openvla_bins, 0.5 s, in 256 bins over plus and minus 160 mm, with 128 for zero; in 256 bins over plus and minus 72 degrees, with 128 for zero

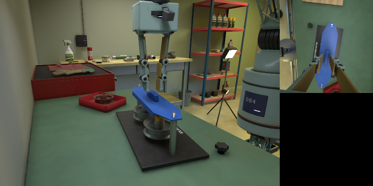R 43 -30 611, 0 96 28, -95 8 -29, 31. Camera 314, 0 -96 -28

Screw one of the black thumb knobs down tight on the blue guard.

184 125 87 128 67 110 68
